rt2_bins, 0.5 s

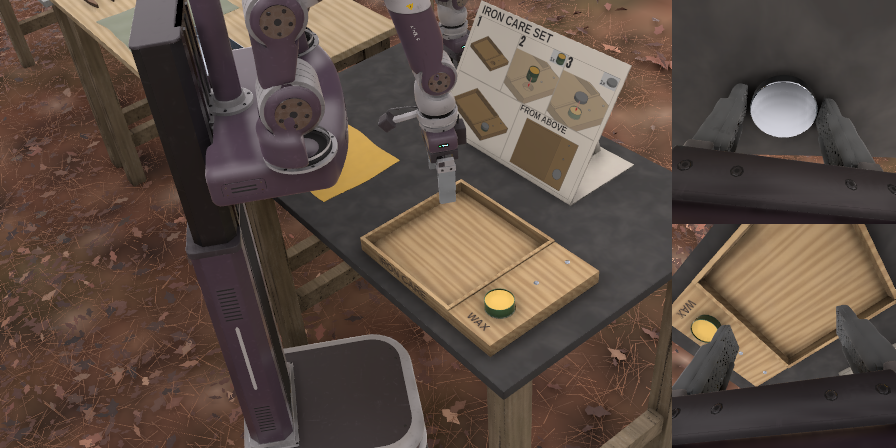R 303 -175 1027, 0 0 -100, 0 100 0, 94. L 456 475 832, 0 0 -100, -35 94 0, 67. Base. Camera 118 -1395 1993, -1 76 -64, 99 -10 -14

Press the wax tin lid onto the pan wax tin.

0 128 128 128 128 128 128 0 129 128 130 129 126 128 73 128 128 128
